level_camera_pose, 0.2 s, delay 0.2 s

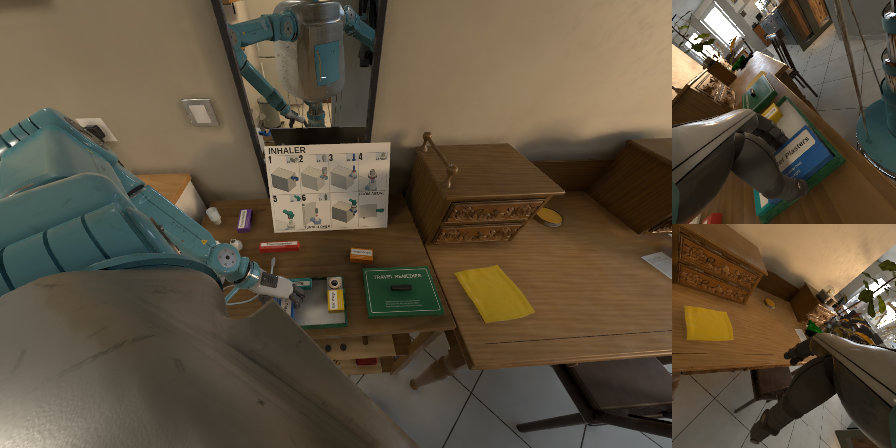R 547 345 -25, 0 100 0, 67 0 74, 96, tips 15 -12 123, 21 106 124, 4 106 125. L -144 600 252, 0 100 0, -100 0 -6, 58, tips 15 -9 124, 21 -82 126, 4 -82 126. Base. Head 42 48. Camera 635, 0 74 68, 100 0 0
R637586244500600500567500574096t500500500i500500500m500500500 L464650313500600500400500494058t500500500i500500500m500500500 B500500500 E500500

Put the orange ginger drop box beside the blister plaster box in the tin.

L471643319501600500401501484067t500504500i500494500m500494500
